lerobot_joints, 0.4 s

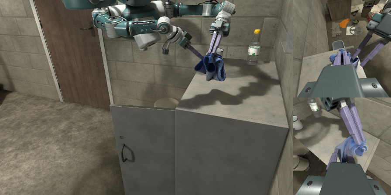R joints 86 2 -85 63 102 -48 -24, 425 163 1101, 15 72 -67, 98 -21 0, 25. L joints 85 58 -77 82 113 -58 -37, 479 188 1132, 43 -60 -67, -81 -58 0, 7. Torso joints 642. Camera 1237 -397 1435, -82 29 -49, 36 93 -7
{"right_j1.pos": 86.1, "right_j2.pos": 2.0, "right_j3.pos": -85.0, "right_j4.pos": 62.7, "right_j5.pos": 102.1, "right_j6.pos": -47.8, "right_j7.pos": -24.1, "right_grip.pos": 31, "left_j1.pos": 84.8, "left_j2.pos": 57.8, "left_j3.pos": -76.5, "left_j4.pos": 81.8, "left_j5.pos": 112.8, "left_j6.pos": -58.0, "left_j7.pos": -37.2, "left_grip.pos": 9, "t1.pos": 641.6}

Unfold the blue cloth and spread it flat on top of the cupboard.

{"right_j1.pos": 84.2, "right_j2.pos": -2.8, "right_j3.pos": -85.0, "right_j4.pos": 56.4, "right_j5.pos": 101.7, "right_j6.pos": -46.9, "right_j7.pos": -26.6, "right_grip.pos": 31, "left_j1.pos": 84.8, "left_j2.pos": 57.8, "left_j3.pos": -76.5, "left_j4.pos": 81.7, "left_j5.pos": 112.8, "left_j6.pos": -58.0, "left_j7.pos": -37.3, "left_grip.pos": 5, "t1.pos": 641.6}
